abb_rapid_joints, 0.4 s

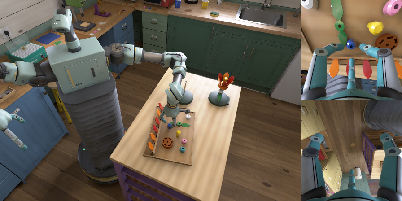R joints -17 128 31 111 -85 103 94, 377 -352 347, 0 0 -100, 0 100 0, 142, tips 0 -82 147, 71 41 147, -71 41 147. L joints 69 66 -74 110 -134 109 -1, 432 372 71, 0 0 -100, 99 -14 0, 46, tips 0 31 147, 27 -15 147, -27 -16 147. Torso joints 406. Base. Camera 995 -51 991, -61 32 -73, 46 89 0
T_ROB_R: MoveAbsJ [-16.7,127.8,30.9,111.4,-85.1,102.7,93.7], vmax, fine, tool0;
T_ROB_R: g_MoveTo 142.1;
T_ROB_R: Set_thumb [0.0,-81.8,146.7];
T_ROB_R: Set_index [70.7,40.8,146.7];
T_ROB_R: Set_middle [-70.7,40.8,146.7];
T_ROB_L: MoveAbsJ [69.0,66.1,-74.1,110.1,-134.0,109.0,-0.5], vmax, fine, tool0;
T_ROB_L: g_MoveTo 45.8;
T_ROB_L: Set_thumb [0.0,31.2,147.0];
T_ROB_L: Set_index [26.6,-15.1,146.5];
T_ROB_L: Set_middle [-26.8,-15.6,147.0];
Set_torso [405.9];
Set_base [0.0,0.0,0.0];

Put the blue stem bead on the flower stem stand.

T_ROB_L: MoveAbsJ [67.7,66.3,-74.0,109.8,-134.1,107.5,0.2], vmax, fine, tool0;
T_ROB_L: g_MoveTo 46.1;
T_ROB_L: Set_thumb [0.0,31.4,147.1];
T_ROB_L: Set_index [26.2,-14.7,146.4];
T_ROB_L: Set_middle [-26.9,-15.8,147.0];
